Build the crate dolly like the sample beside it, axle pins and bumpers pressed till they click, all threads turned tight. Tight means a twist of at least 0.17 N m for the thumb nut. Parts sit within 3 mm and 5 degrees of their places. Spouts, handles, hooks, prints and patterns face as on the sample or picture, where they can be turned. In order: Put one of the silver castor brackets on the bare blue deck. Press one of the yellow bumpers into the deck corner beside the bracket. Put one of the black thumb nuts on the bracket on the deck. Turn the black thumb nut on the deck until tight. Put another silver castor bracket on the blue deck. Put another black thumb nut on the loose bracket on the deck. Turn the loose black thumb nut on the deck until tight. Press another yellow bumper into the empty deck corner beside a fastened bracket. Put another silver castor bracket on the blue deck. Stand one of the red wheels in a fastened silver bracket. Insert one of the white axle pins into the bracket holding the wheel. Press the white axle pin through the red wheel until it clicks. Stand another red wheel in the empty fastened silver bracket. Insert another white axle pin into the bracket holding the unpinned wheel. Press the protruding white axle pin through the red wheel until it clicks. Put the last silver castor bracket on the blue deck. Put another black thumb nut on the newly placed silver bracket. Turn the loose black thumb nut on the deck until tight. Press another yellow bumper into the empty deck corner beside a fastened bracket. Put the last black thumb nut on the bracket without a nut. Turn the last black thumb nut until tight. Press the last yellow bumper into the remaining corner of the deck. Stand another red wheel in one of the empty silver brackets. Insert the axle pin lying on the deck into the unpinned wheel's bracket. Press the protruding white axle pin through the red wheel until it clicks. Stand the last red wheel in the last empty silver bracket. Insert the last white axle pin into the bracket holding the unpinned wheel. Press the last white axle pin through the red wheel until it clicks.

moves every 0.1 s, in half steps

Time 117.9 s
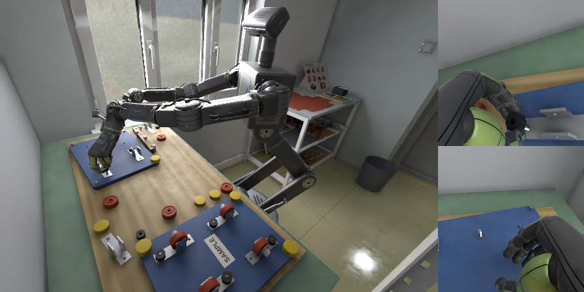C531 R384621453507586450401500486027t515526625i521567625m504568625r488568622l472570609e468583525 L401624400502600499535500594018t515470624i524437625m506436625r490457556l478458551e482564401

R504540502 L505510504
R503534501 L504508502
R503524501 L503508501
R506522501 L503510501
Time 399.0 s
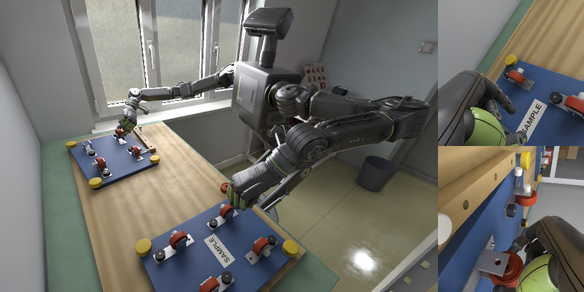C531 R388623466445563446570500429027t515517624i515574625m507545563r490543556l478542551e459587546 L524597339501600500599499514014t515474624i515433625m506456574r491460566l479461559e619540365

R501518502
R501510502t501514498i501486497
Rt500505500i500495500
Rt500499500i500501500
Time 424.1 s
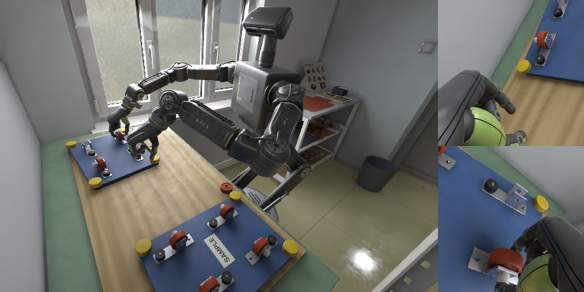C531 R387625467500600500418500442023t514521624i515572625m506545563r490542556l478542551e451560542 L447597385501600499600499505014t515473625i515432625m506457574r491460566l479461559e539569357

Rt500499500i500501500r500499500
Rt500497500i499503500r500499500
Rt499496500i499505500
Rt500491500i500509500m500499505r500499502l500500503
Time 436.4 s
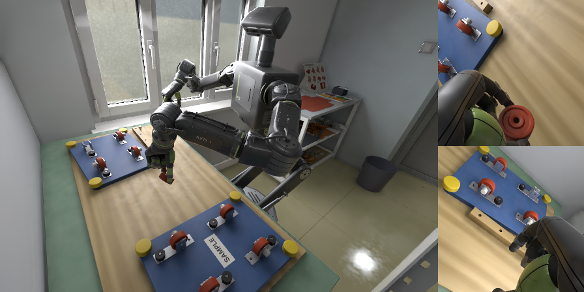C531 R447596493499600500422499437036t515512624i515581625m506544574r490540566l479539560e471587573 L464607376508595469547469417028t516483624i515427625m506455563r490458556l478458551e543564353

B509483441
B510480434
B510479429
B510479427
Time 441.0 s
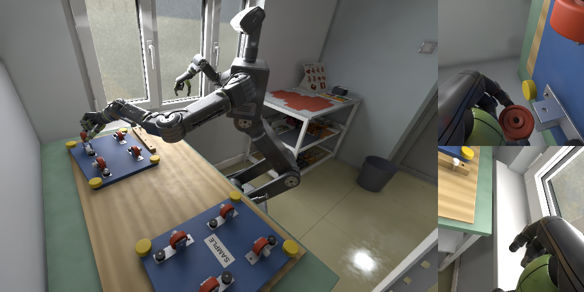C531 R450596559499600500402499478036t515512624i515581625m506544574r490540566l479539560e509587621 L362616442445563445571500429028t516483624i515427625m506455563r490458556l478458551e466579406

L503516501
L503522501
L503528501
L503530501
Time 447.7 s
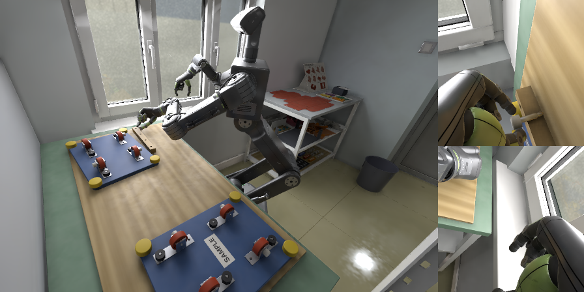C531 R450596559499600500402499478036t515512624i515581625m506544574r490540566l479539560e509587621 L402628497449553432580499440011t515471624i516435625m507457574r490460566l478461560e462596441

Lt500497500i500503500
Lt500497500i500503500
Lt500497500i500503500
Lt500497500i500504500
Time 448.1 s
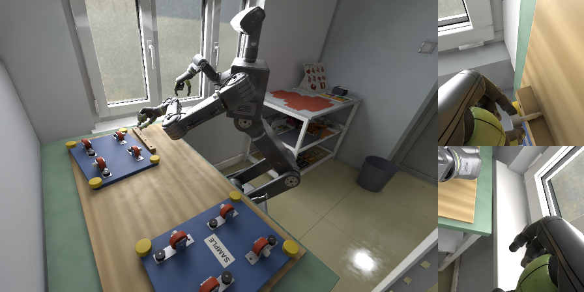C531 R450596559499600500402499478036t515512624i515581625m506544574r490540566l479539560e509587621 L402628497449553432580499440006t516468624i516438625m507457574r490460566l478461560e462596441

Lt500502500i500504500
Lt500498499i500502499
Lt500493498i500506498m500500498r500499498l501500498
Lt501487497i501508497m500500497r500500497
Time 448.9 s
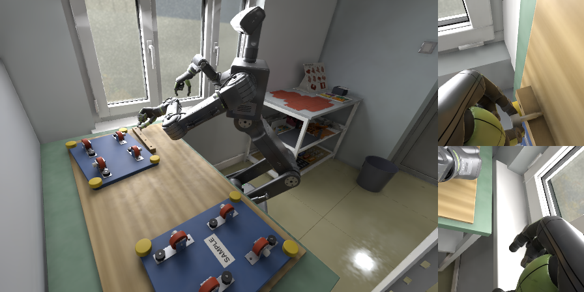C531 R450596559499600500402499478036t515512624i515581625m506544574r490540566l479539560e509587621 L402628497449553432580499440004t516466624i516440625m507457570r490460561l479460556e462596441

Lm500500497r500500497l500500498
hold
Lm500500497r500499497l500499498
L503488498
L503476498m500500497l500499498
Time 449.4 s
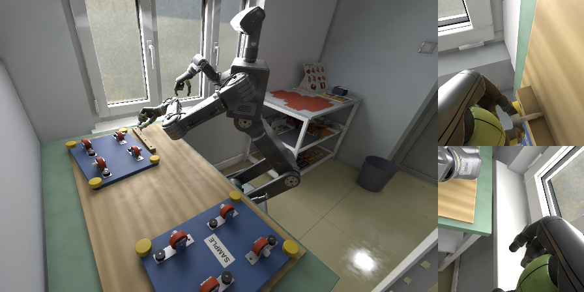C531 R450596559499600500402499478036t515512624i515581625m506544574r490540566l479539560e509587621 L402627497449553432580499440004t516467624i516440625m507456566r490459558l478459553e462596441

L502462499502500499500
L503456498m500499498r500499499l500499498
L509456499507500496500e488480496
L514462501512500493500
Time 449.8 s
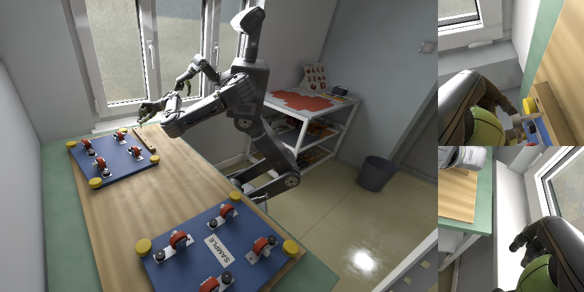C531 R450596559499600500402499478036t515512624i515581625m506544574r490540566l479539560e509587621 L403619497450555433580500439004t516467624i516440625m507456563r490458557l478458551e460593440

L523474503516498488500m500499499r499499499
L528488504521498485500
L534502505525498483500
L538512505527498479500
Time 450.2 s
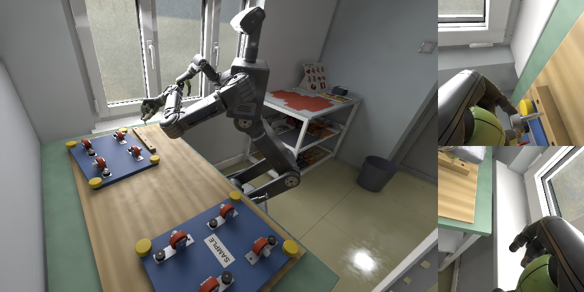C531 R450596559499600500402499478036t515512624i515581625m506544574r490540566l479539560e509587621 L408616499456567441580500440005t516467624i516440625m507455562r490457556l478458551e460594438

L538518505527498479500
L534522502526496482500
L527522502521498485500
L520522502514498489500
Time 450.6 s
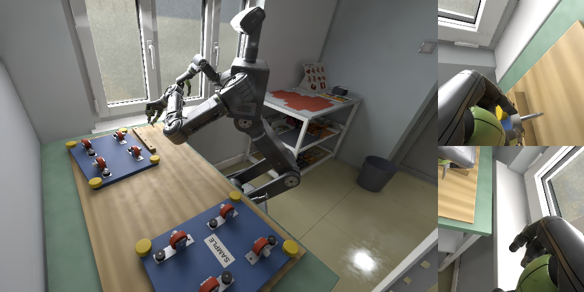C531 R450596559499600500402499478036t515512624i515581625m506544574r490540566l479539560e509587621 L417622501469584456581499442005t516467624i516440625m507455562r489457556l478458551e464599435

L513520502510498494500
L509518499505500497500
L503516498
L501518497498500501500
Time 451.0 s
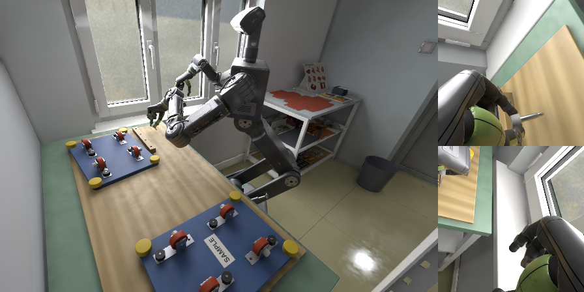C531 R450596559499600500402499478036t515512624i515581625m506544574r490540566l479539560e509587621 L418626501472587460581499442005t516467624i516440625m507455562r489457556l478458551e467601433

L498518492489500509500
L495520489481500514500
L494522490475500517500
L495526491474500518500
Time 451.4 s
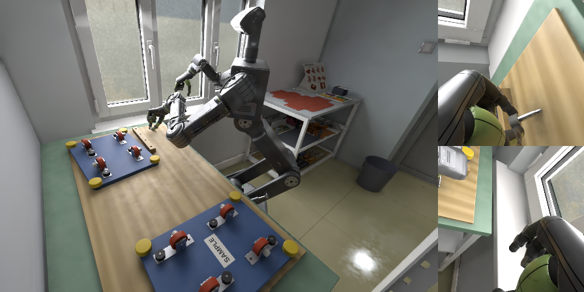C531 R450596559499600500402499478036t515512624i515581625m506544574r490540566l479539560e509587621 L417631499465579449582500442004t515466624i516440625m507455562r489457556l478458551e467602435

L498524492477500516500
L499520494484500512500e498500508
L501510497491500505500
L501500497497500502500
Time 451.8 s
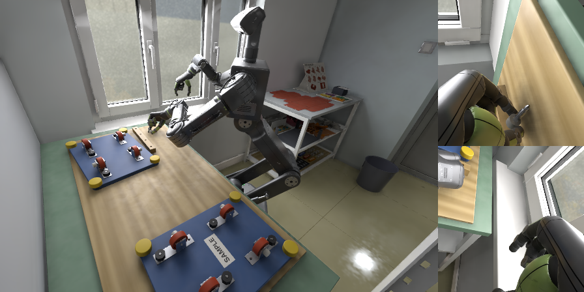C531 R450596559499600500402499478036t515512624i515581625m506544574r490540566l479539560e509587621 L416635498458568440582499442004t515466624i516440625m507455562r489457556l478458551e467602437

L501488497t503490498r500499500
L500476496
L495460491503502501500
L488448484
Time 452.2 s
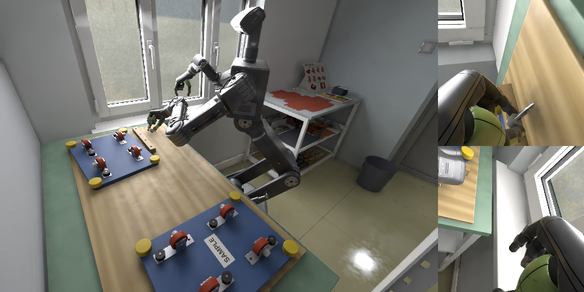C531 R450596559499600500402499478036t515512624i515581625m506544574r490540566l479539560e509587621 L416632497458568440581499442004t516466624i516440625m507455562r490457556l478458551e466601436

L479436473506502501500
L468428463507502500500
L459422452508504502500e485458453
L453424447509504504500e490456445
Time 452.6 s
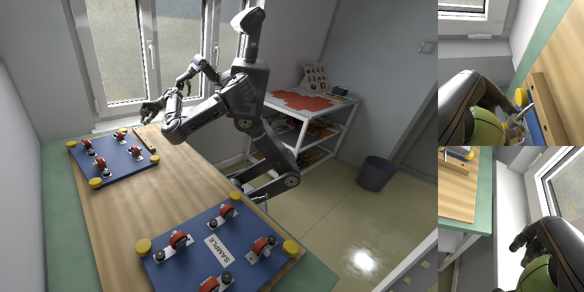C531 R450596559499600500402499478036t515512624i515581625m506544574r490540566l479539560e509587621 L410618491456570444580502441004t516466624i516440625m507455562r490457556l478458551e463594428

L447430441511504503500
L442440437513506502500
L439454432514506503500
L437466428514506503500
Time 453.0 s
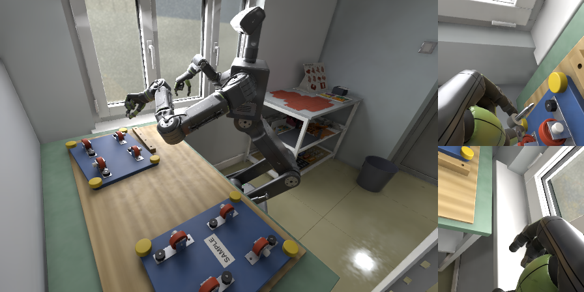C531 R450596559499600500402499478036t515512624i515581625m506544574r490540566l479539560e509587621 L396603477453574453578510438004t516466624i516440625m507455562r490457556l478458551e464587415

L432480424514508503500
L429490422514508503500
L428496420515506505500
L429498419515506505500
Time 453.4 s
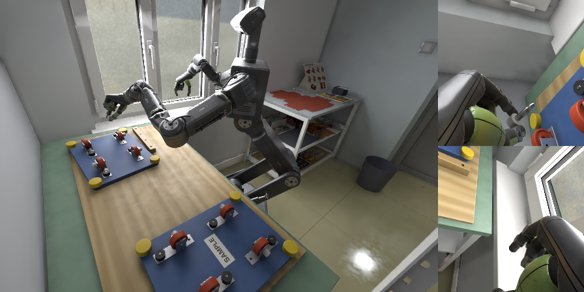C531 R450596559499600500402499478036t515512624i515581625m506544574r490540566l479539560e509587621 L380601461449578463574518435004t516466624i516440625m507455562r490457556l478458551e469583405

L429500419514508503500
L429502422515508505500e506478480
L432512427515508505500
L436524429514506503500
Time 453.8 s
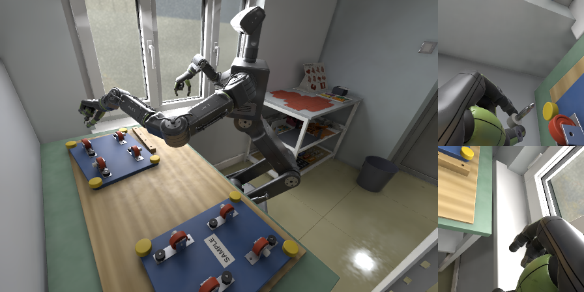C531 R450596559499600500402499478036t515512624i515581625m506544574r490540566l479539560e509587621 L364602444445580475570527434004t516466624i516440625m507455562r490457556l478458551e470579400

L440540436514506503500
L446552442512506504500
L456560452509504504500
L468562463507504503500
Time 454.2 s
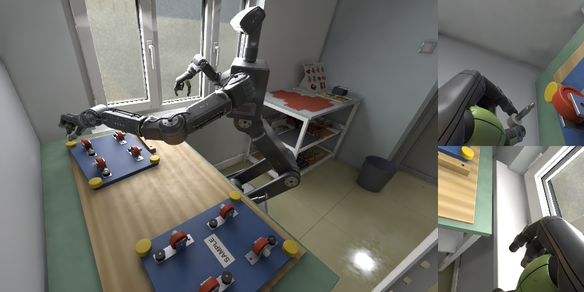C531 R450596558499600500402499478036t515512624i515581625m506544574r490540566l479539560e509587621 L352612432443581484567534434004t516466624i516440625m507455562r490457556l478458551e467579404

L480556475504504502500
L489548486504502502500
L499534498
L505522504
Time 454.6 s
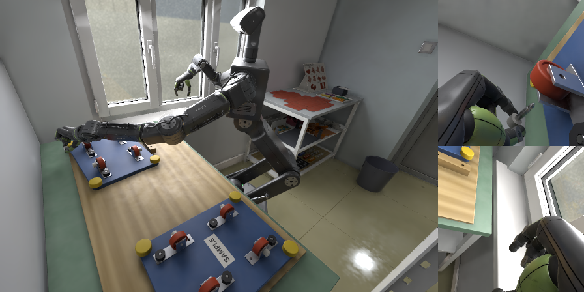C531 R450596559499600500402499478036t515512624i515581625m506544574r490540566l479539560e509587621 L348625428442581488565538434004t516466624i516440625m507455562r490457556l478458551e465584411

L505508504
hold
hold
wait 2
Lt500490497
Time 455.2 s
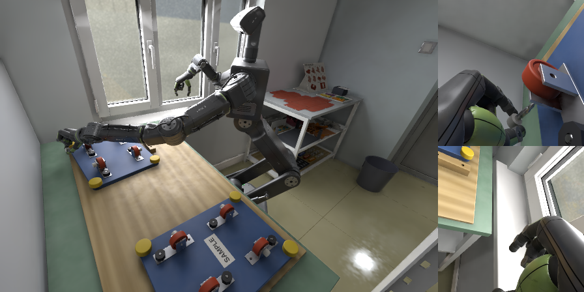C531 R450596559499600500402499478036t515512624i515581625m506544574r490540566l479539560e509587621 L348626428442580488565537434004t516466624i516440625m507455562r490457556l478458551e465585411

L504496502
hold
hold
hold
L512484493498504501500
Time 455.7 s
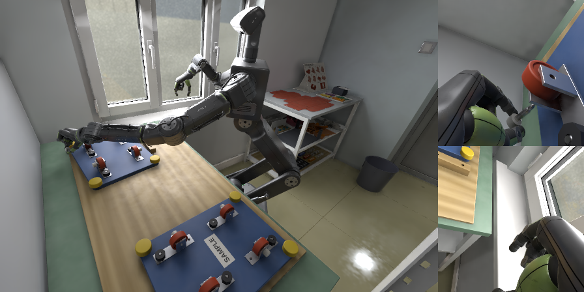C531 R450596559499600500402499478036t515512624i515581625m506544574r490540566l479539560e509587621 L349626429442580488565537434004t516466624i516440625m507455562r490457556l478458551e465585411

L523472484494508501500
L534462472492512502500
L545460463490516504500
L559462450489522505500
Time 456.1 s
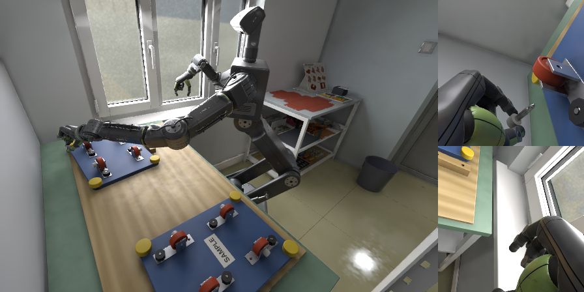C531 R450596558499600500402499478036t515512624i515581625m506544574r490540566l479539560e509587621 L355619423439579488559535427004t516466624i516440625m507455562r490457556l478458551e471583401

L569468441486526504500
L578478431483530503500
L581488429482532504500
L583494428483532506500e563486450
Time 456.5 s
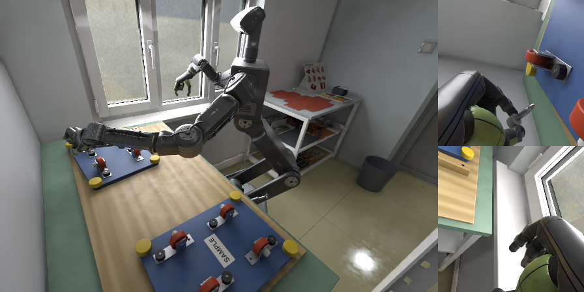C531 R450596558499600500402499478036t515512624i515581625m506544574r490540566l479539560e509587621 L371615409435575492541526412004t516466624i516440625m507455562r490457556l478458551e485582388

L584498427483532506500
L583498425481532507500
L582500427481532507500
L581508429482532504500
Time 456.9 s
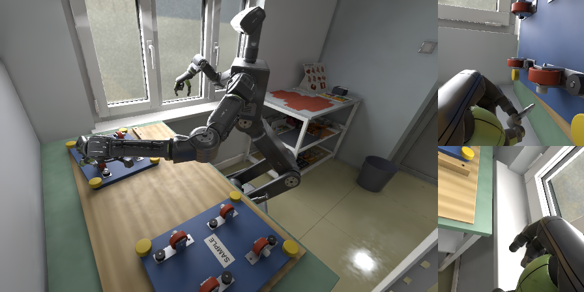C531 R450596558499600500402499478036t515512624i515581625m506544574r490540566l479539560e509587621 L386615395430571497520516403004t516466624i516440625m507455562r490457556l478458551e497578379

L578516431483530503500
L570528438486526504500
L559540447486522504500
L546546460489518502500e509502499
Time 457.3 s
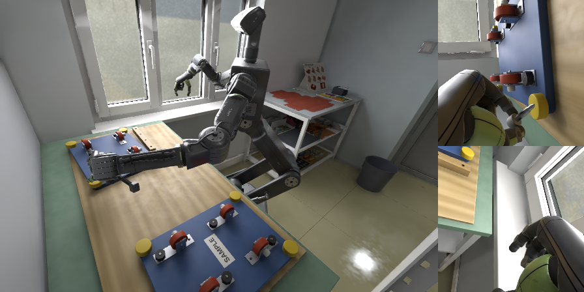C531 R450596558499600500402499478036t515512624i515581625m506544574r490540566l479539560e509587621 L403621379428569504497504400004t516466624i516440625m507455562r490457556l478458551e504576376

L534544472492512502500
L520536483496508500500
L512528493497504499500
L503518498
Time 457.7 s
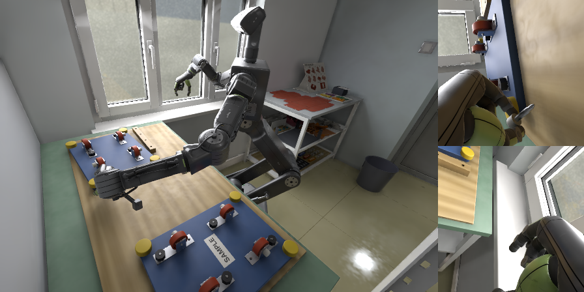C531 R450596558499600500402499478036t515512624i515581625m506544574r490540566l479539560e509587621 L408629375427568507490500400004t516466624i516440625m507455562r490457556l478458551e504578377

L503514501
L498514501
L498516501
L497514502
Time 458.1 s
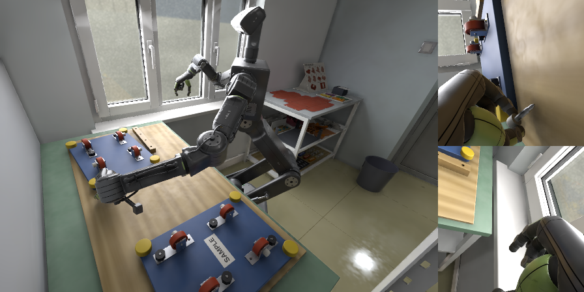C531 R450596558499600500402499478036t515512624i515581625m506544574r490540566l479539560e509587621 L408632375427568507490500400004t516466624i516440625m507455562r490457556l478458551e502580378

L497510502t502490496i501509497
L499504503
hold
L504488502
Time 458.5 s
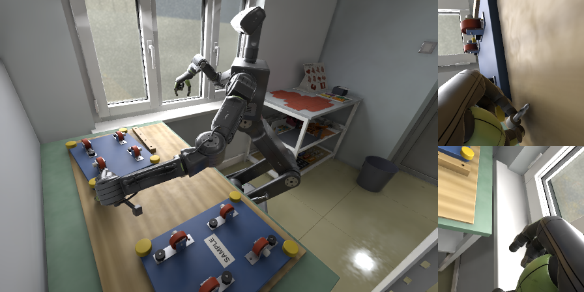C531 R450596558499600500402499478036t515512624i515581625m506544574r490540566l479539560e509587621 L407635375427568507491500400004t516466624i516440625m507455562r490457556l478458551e501581379

L502476503t502491498i501507498
L495462508503498501500t501493499i500505499
L488450515504494500500m500500501
L478440525506490499500
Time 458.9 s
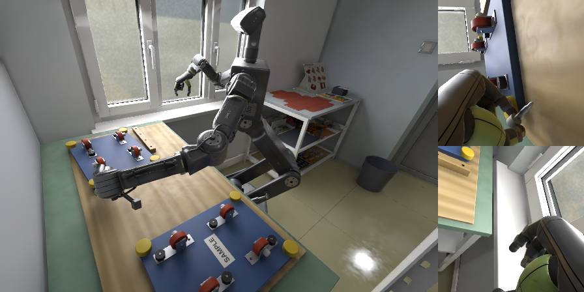C531 R450596558499600500402499478036t515512624i515581625m506544574r490540566l479539560e509587621 L406629376427568507492501400004t516466624i516439625m507455562r490457556l478458551e503579377

L470438535508486498500t500492498i501509498
L455444546511482498500e492484498
L445456555514478496500
L437468562516474495500t501491497i502510497
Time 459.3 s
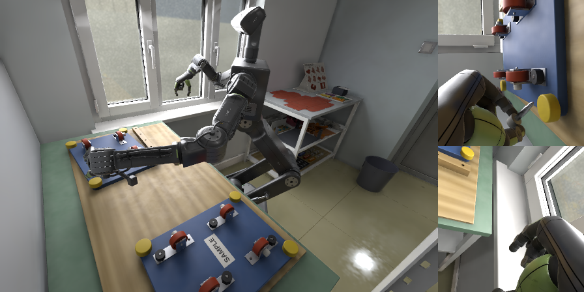C531 R450596558499600500402499478036t515512624i515581625m506544574r490540566l479539560e509587621 L396617386429570502506509401004t516466624i515439626m507455563r490457556l478458551e501576377

L431480568516472495500t501490497i502511496
L428490570517470497500t501489497i502512496
L428494570517470497500
L429496572518470496500m500500499
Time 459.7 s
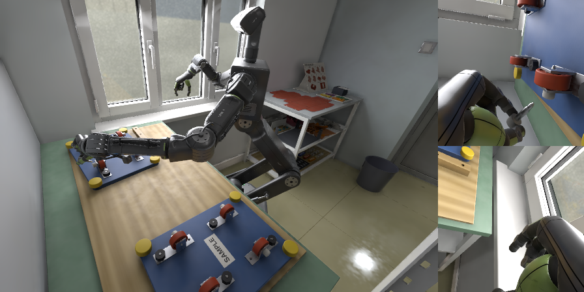C531 R450596558499600500402499478036t515512624i515581625m506544574r490540566l479539560e509587621 L382615398432573496525519405004t516466624i516440625m507455563r490457556l478458551e492580383

L427496573518470496500t501488496
L426500571516470495500e442504543
L429504567516472495500e441498545
L434514564516472495500e444506553
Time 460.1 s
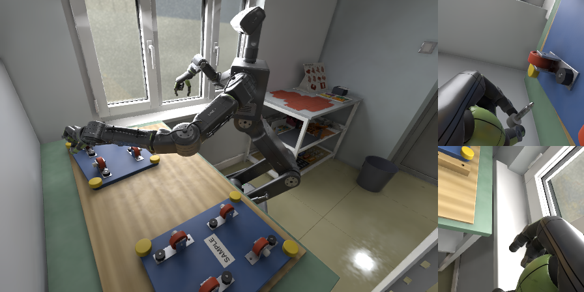C531 R450596558499600500402499478036t515512624i515581625m506544574r490540566l479539560e509587621 L364615415437577491548530418004t516466624i516440625m507455562r490457556l478458551e479581392

L439526561514474496500e445510559
L448534553512478497500
L457536541511482498500
L471534529506486499500
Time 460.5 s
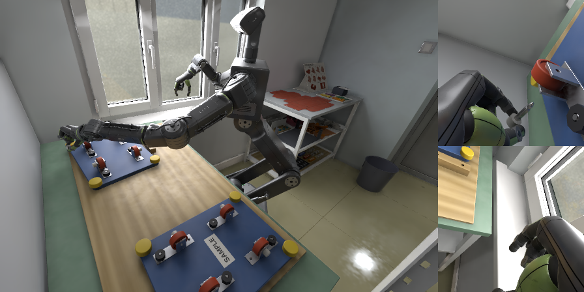C531 R450596559499600500402499478036t515512624i515581625m506544574r490540566l479539560e509587621 L352622426441580489562536430004t516466624i516440625m507455562r490457556l478458551e469584405

L482526520503490498500
L492514510
hold
hold
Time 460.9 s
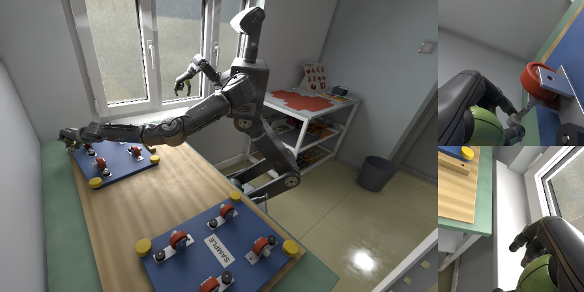C531 R450596559499600500402499478036t515512624i515581625m506544574r490540566l479539560e509587621 L349626429442580487565537434004t516466624i516440625m507455562r490457556l478458551e466585410

L503498501
L504496500
L512486493498502501500
L522474482497506502500
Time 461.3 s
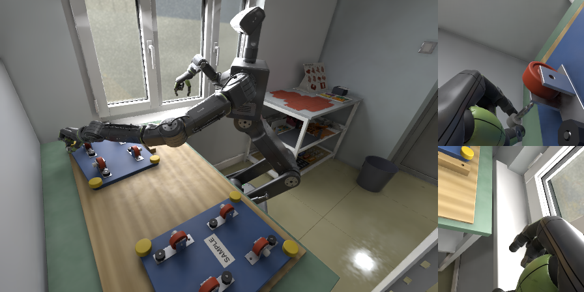C531 R450596559499600500402499478036t515512624i515581625m506544574r490540566l479539560e509587621 L351624428441580487564536432004t516466624i516440625m507455562r490457556l478458551e467584408

L533466470492512502500
L544460461490518504500
L559462450489522505500
L569468441486526504500
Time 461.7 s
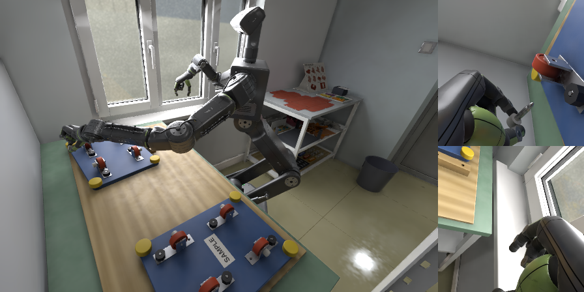C531 R450596558499600500402499478036t515512624i515581625m506544574r490540566l479539560e509587621 L361617418438577489553532422004t516466624i516440625m507455562r490457556l478458551e475583397

L576480432483528503500t500489496
L580488428483530506500
L583496428483532506500
L582498427483532506500e557484458
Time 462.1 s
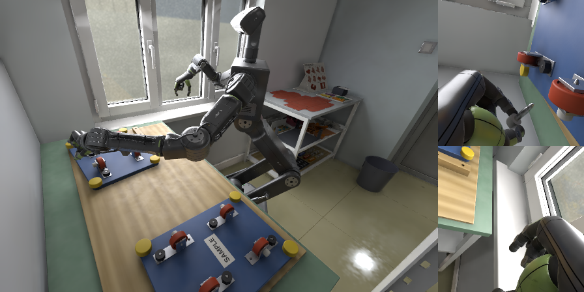C531 R450596558499600500402499478036t515512624i515581625m506544574r490540566l479539560e509587621 L378615403433574494533523408004t515466624i516440625m507455562r490457556l478458551e489581385

L582500427482532504500e554476462
L582500427480532505500e550476467
L580506428483532506500e543480474
L577516430484530505500
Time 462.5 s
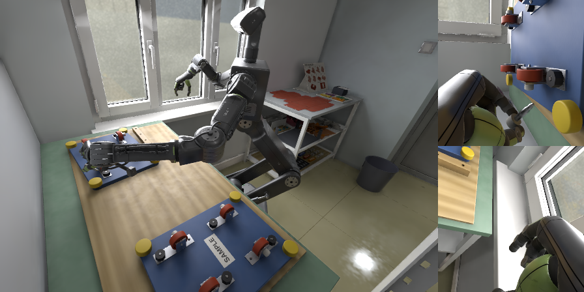C531 R450596558499600500402499478036t515512624i515581625m506544574r490540566l479539560e509587621 L395616387429570501509511401004t515466624i516440625m507455562r490457556l478458551e500576377

L570530438484526505500
L559540447486522504500
L546546460489518502500
L533546473494512501500
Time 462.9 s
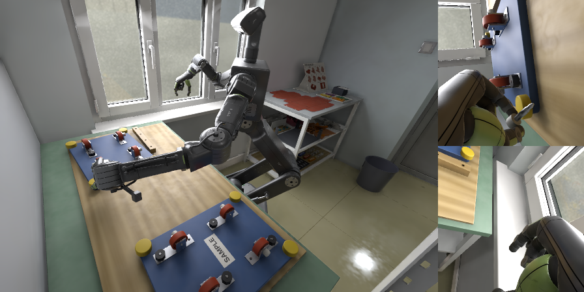C531 R450596558499600500402499478036t515512624i515581625m506544574r490540566l479539560e509587621 L406625377427568506493502400004t515466624i516440625m507455562r490457556l478458551e505576376

L520538483496508500500
L511526491
L506518499
L504514502
